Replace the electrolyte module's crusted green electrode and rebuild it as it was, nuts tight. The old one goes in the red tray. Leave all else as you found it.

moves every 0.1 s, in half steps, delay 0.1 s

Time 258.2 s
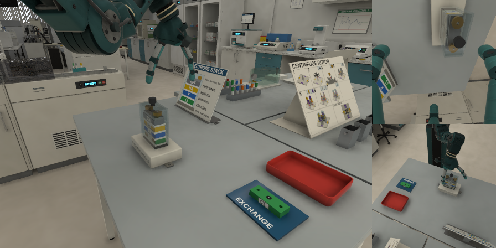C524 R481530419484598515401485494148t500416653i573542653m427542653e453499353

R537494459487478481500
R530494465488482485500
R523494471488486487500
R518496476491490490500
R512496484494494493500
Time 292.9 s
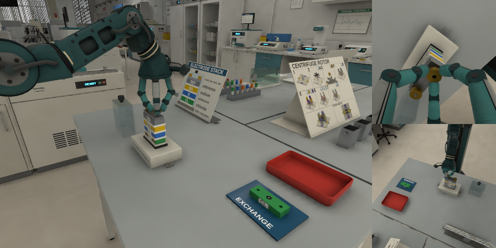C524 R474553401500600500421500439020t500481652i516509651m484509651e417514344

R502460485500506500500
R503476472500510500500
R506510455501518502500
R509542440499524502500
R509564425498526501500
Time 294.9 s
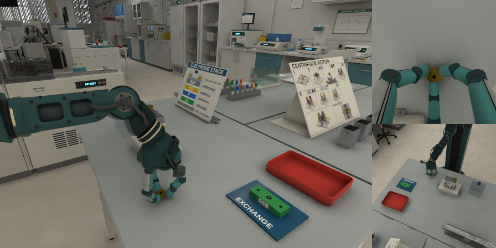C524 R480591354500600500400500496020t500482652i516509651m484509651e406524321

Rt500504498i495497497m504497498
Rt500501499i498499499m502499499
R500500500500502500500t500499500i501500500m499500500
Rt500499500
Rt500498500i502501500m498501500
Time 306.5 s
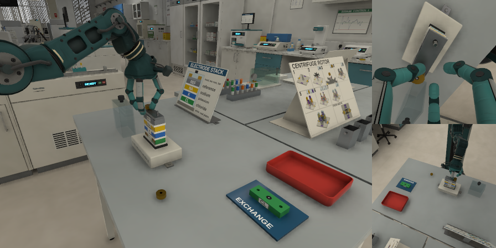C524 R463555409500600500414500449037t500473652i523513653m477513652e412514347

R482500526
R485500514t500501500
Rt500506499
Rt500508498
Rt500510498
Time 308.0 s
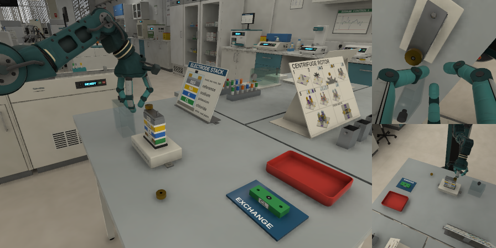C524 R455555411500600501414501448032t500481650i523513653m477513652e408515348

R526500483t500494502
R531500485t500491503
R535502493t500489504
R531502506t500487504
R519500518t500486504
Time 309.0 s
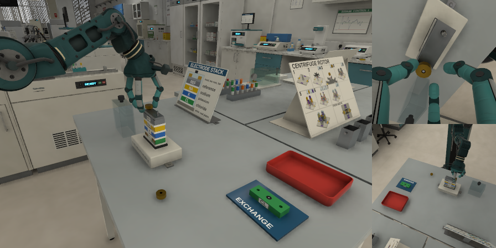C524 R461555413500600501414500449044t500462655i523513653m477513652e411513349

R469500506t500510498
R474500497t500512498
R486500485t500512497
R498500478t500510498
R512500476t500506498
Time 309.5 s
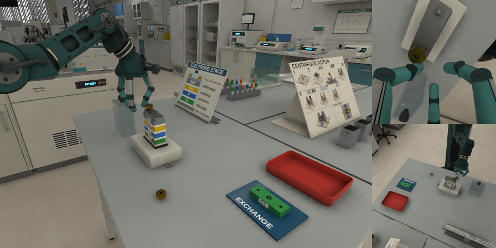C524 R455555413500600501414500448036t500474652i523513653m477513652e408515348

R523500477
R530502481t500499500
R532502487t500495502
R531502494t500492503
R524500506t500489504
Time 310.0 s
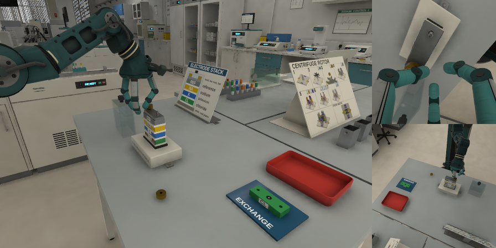C524 R460555408500600500414500448030t500483649i523513653m477513652e410515346

R517500516t500487504
R502500524t500487504
R489500530t500489503
R474502534t500492502
R465502532t500499501
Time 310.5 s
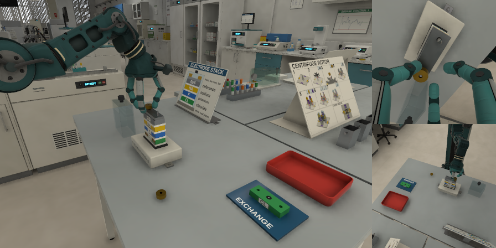C524 R462554411500600500414500449042t500466654i523513653m477513652e412514348

R462500521t500504499
R466500505t500509498
R475500492t500510498
R490498484t500508498
R503500481t500504499
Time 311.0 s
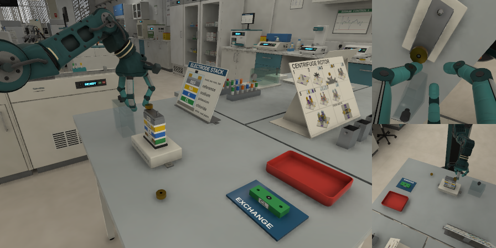C524 R455554414500600500414500448038t500471653i523513653m477513652e409514349

R514500482
R522502482
R530502481
R535502484t500493502
R535502493t500490503
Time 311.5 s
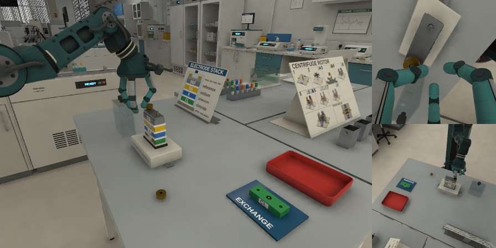C524 R458554409500600500415500448031t500481650i523513653m477513652e409516346

R527502507t500488504
R513502519t500490504
R499500525t500494502
R486498525
R489500522500508500500t500501500
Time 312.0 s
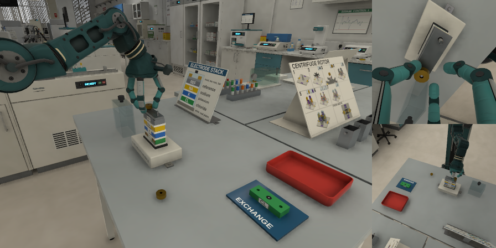C524 R463554411500600500414500449042t500466655i523513653m477513652e412514348

R505500517500524500500t500506499
R518502514500536500500t500507498
R523502510500538500500t500507498
R517500508500552500500t500504499
R507500502500576500500
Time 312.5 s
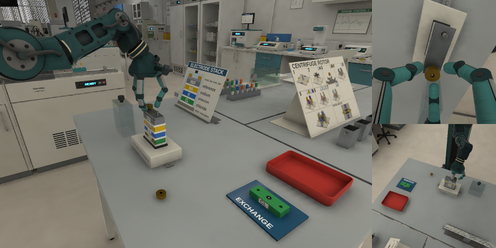C524 R465555415500600500404500472037t500472653i523513653m477513652e414510354

R500498500500568500500
R500498500499534498500
hold
hold
Rt500501500i499500500
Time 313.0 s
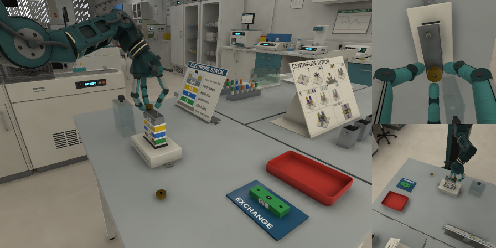C524 R465555415501600501400501509036t500473653i523513653m477513652e415506359

Rt500506500i496497500m504498500
R498500499
R498500499500498500500t500506500i495497500m504498500
Ri496498500m504498500
R500500500501498502500t500501500i499499500m501499500
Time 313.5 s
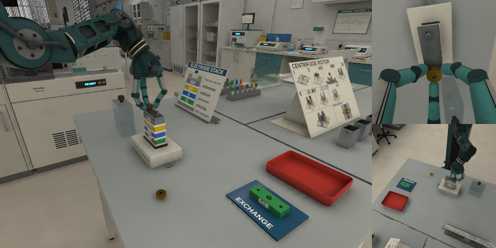C524 R465555415501600501400501508026t500480653i518511653m481511652e415506359

R500500500501498502500t500504498i496498498m503498498
R500500500500498500500t500507496i492495495m507496496
R500500500500490500500t500505498i495497497m504498498
R498500501500452500500t500505498i495497497m505497498
R498500501500412500500t500506497i494496497m506497497
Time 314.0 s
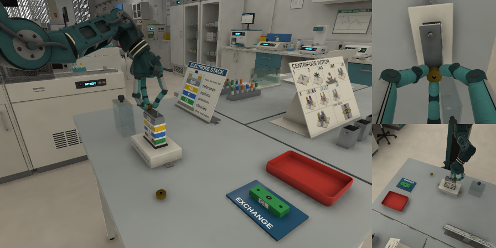C524 R465555415500600500400500500021t500481652i516509651m483510651e415506359

R498500499500390500500t500507497i492495497m507496497
R499498498502394499500t500509496i491495496m508495496
R500494500502432499500i490494495m509495496
R500492500502472499500t500510495i489494494m510494495
R498494501t500509496
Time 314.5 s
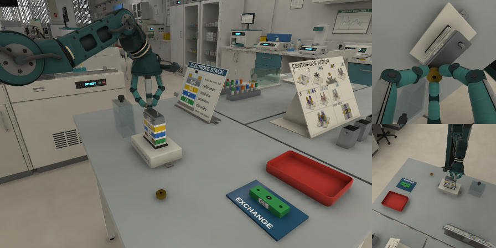C524 R465554415500600500428500431020t500482652i516509651m484509651e415511350

hold
hold
R499482498
R499464496
R505456486500504500500
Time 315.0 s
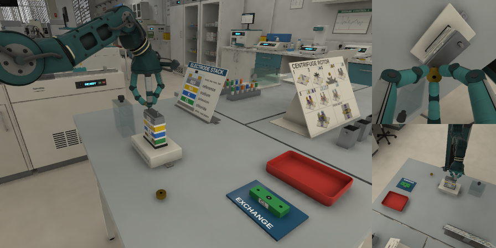C524 R465551415500600501428500430020t500482652i515509651m484509651e415511350

R511462472498508501500
R522488453498514501500
R530514434500518500500
R534534418501520502500
R537538413500522500500
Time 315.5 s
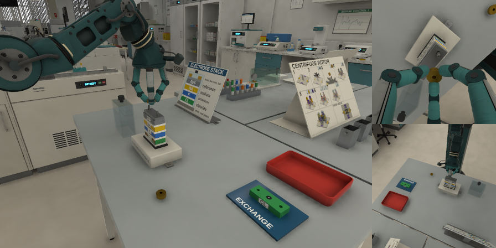C524 R470548403500600500421500438020t500482652i515509651m484509651e416513346

R536542412498522501500
R537542413498522501500
R535546416500522500500
R533550423499520498500
R526558437499516498500
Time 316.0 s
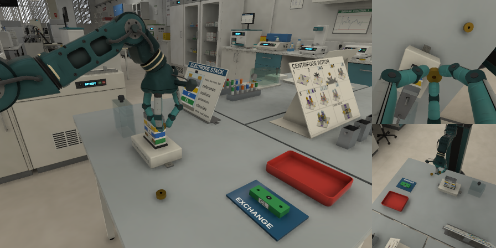C524 R480560381499600500411499455020t500482652i515509651m484509651e415518334

R520564451500512500500
R512570468500508500500
R507570481499506498500
R504568493
R501564498
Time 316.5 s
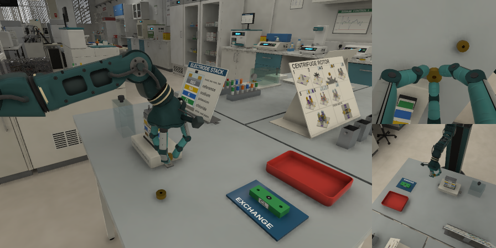C524 R484577371499600500407500463020t500482652i515509651m484509651e413521328

R500560500500500500500
R498554501
R500540500
R500526500
hold
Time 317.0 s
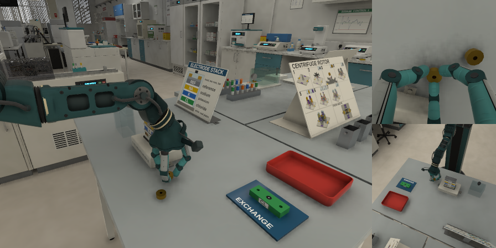C524 R484591371499600500407499463020t500482652i515509651m484509651e414520329

hold
R498500501
hold
R500500500t500507497i492496496m508495496
Rt500502499i497499499m503498499
R500500500500502500500t500499500i501500500m499500500
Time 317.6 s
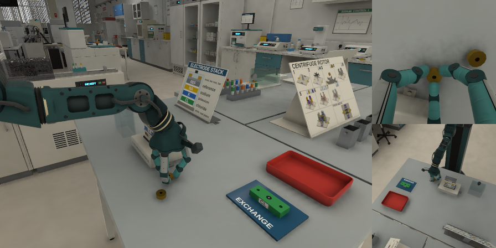C524 R484591371500600500407500463020t500482652i516509651m484509651e414520329

Rt500499500m499501500
R500500500t500498500i501501500m498501500
R500498500t500498500i502501500m498501500
R500494500t500494500i505503500m495503500
R500482500t500488501i510506501m490506501
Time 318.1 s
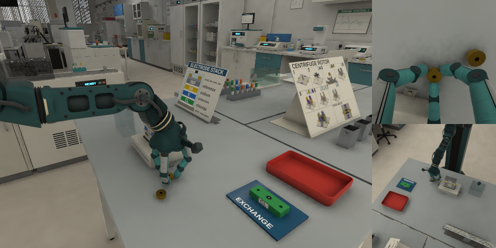C524 R484591371500600500407500464026t500479652i518510652m481511651e414520329

R500466500500498500500t500484500i514508500m485509501
R500438500t500486500i513508500m487507501
R499416502i509505500
R493404514500498500500
R487406530498494501500
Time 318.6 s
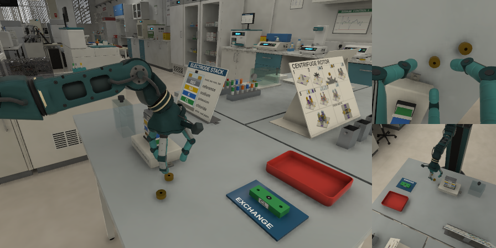C524 R484577372500600500407500463063t500460652i534520652m465520652e412521328

R479418551498492501500
R471432570498490501500
R464448582500488500500
R461458587500486500500
R459466588501486502500
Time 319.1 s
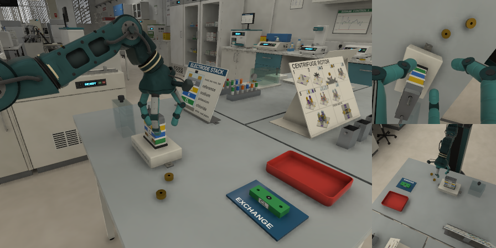C524 R477558388501600500411501455064t500460652i535520652m465520652e414518335

R460468583501488502500
R467472571501490502500
R475480554500492500500
R486496533
R493514514500498500500
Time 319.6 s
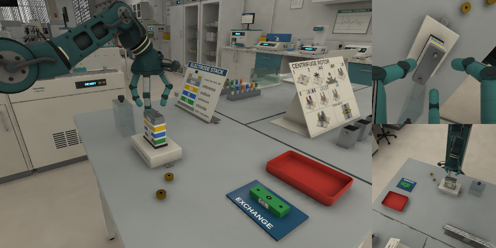C524 R468551406500600499415500447064t500460652i535520652m465520652e415514346

R499534502
R499548498
R499544498
R500530500
R500516500
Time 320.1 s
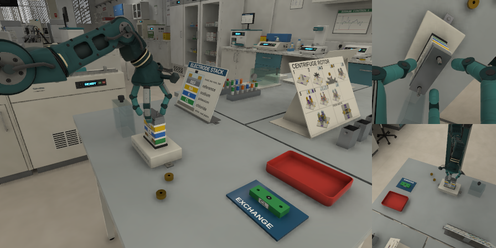C524 R468560407500600499415500447064t500460652i535520652m465520652e414514346

hold
hold
hold
R502498499t500505500i496497500m505497500
R502498499502500501500t500511500i491495500m510495500
Rt500502500i497498500m503498500
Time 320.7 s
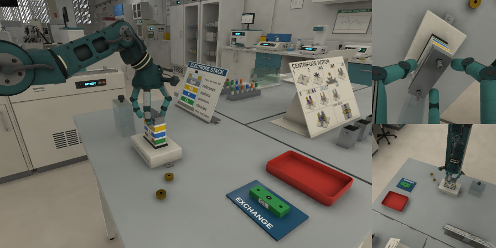C524 R468562407500600500415500447059t500463652i533519652m467519652e413514346

Rt500506499i492495498m508495498
Rt500510497i487492496m513492496
Rt500512496i486492495m514492495
Rt500512496i489494496
Rt500513496i492495497m508495497
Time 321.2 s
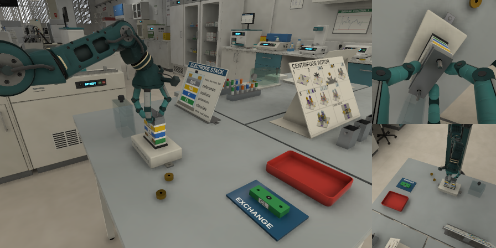C524 R468562407500600501415500447040t500467652i523513650m477513651e413515345

R500496500m508495497
R500492500m508495497
R501480502i493495497m507494497
R501466502i493494497m507494497
R500454500i494495498m506495498
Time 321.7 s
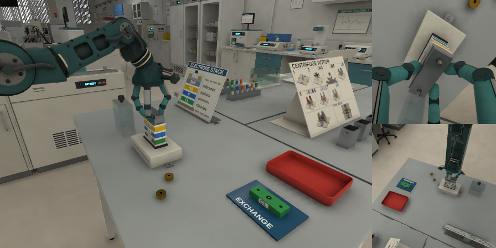C524 R468559407499600500415500447039t500467652i522513650m478513650e414514345

R500448500t500513496i495495498m505495498
R499448498i493496497m507496497
R495454497
R485480490
R471512483
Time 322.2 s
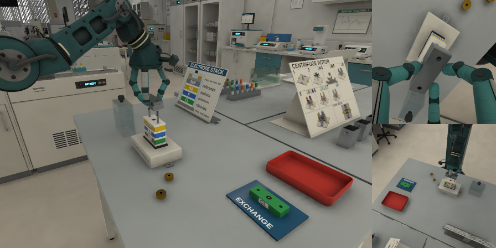C524 R467547406500600501415500447037t500468652i521512650m479512650e415513347

R457546472
R450566468
R445578465
R445580465
R443582466
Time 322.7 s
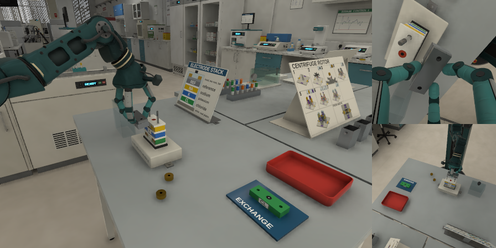C524 R455561399500600500415500447037t500468652i521512650m479512650e406520338

R445582465
R450580468
R457578472
R472572481
R487562489
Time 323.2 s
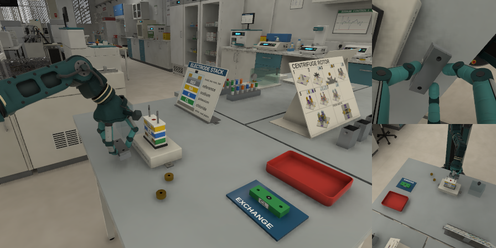C524 R442583391500600500415500447037t500468652i521512650m479512650e395525325

R496544499
R498528501
hold
hold
hold
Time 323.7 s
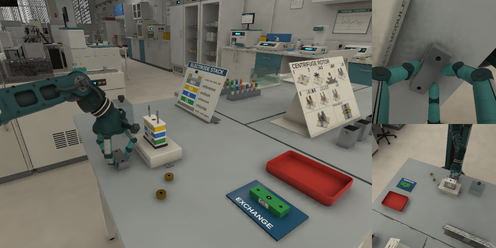C524 R441590390500600501415501447036t500467652i520511649m480511649e394525323

R499512498t500507498i498498499m503498499
Rt500501500i500500501m500500501
Rt500499500i501501501m499501501
R499508496t500499500i502501501m498501501
R499506498t500499499i503502500m497502500
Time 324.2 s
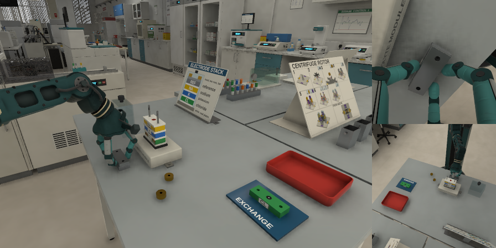C524 R441590390500600501415500447038t500464653i520511649m480512649e394525323

R500498500t500499500i503502500m497502500
R500480500t500493500i513507502m487507502
R499458498t500489500i514508503m485509503
R502430499t500493500i512507502m488507502
R507408504t500499500i507504501
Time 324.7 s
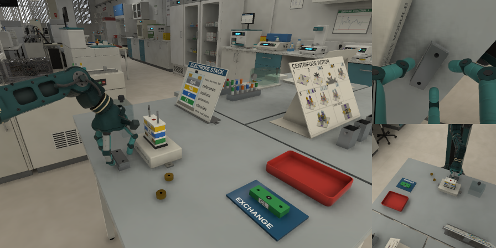C524 R441585390500600501415500447064t500455653i533519652m467519652e394525323

R523398515t500502500
R540402525m498501500
R558416538
R573430547
R580442551
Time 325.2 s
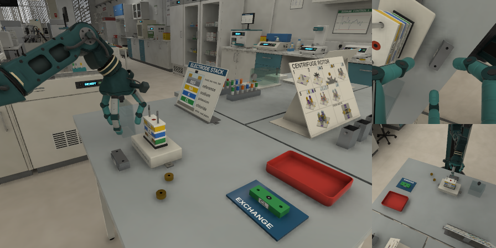C524 R451561396500600501415500447070t500456653i537522652m462522652e400523331

R579450549
R565462541
R547476527
R523502515
R507528504
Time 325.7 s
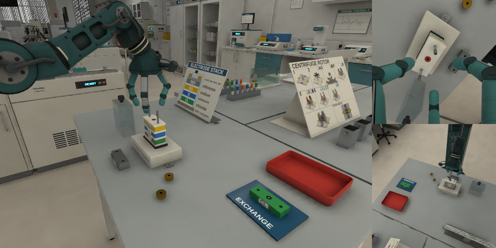C524 R467551406499600500415499447070t500456653i537522652m462522652e414514346

R500550500
R500560500
R500552500
R500536500
R500518500
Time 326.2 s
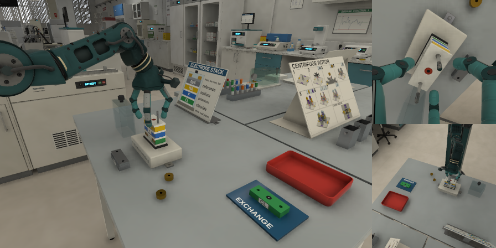C524 R468563407499600500415500447070t500456653i537522652m462522652e413515345

hold
hold
hold
R498500501499498498500t500503500i498499500m502499500
Rt500509500i493496500m507496500
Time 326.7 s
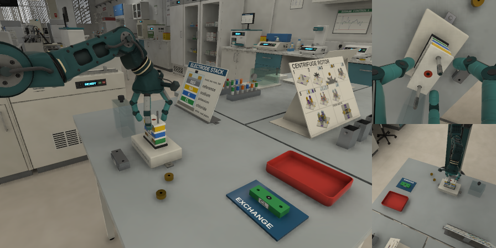C524 R468565407500600501415500447070t500456653i537522652m462522652e413515345

Rt500502500i498499500m502499500
Rt500505499i493496499m507496499
Rt500504500i497498500m503498500
Rt500505500i497498500m504498500
Rt500502500
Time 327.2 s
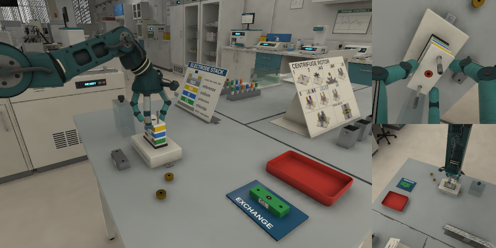C524 R467565407501600500416501446055t500463653i531518652m469518652e413515345

R500500500t500506498i493496498m506496498
Rt500510497i488493496m511493496
Rt500511497i488493496m511493496
R500496500t500513497i488493497m511494497
R500492500i490494497m510494497
R500480500t500513496
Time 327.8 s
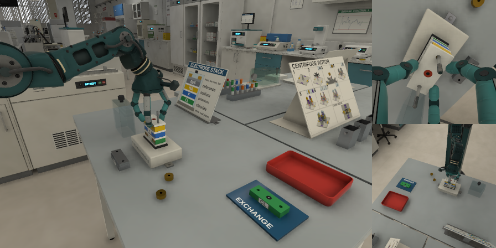C524 R467565407500600500416500446047t500463653i526515651m474515651e413515345

R500468500i491495497m509495497
R500456500t500512496i492495497m508496497
R500450500t500512497i493496498m507496498
R500446500498500501500i492495497
R498450499t500513496m509495497
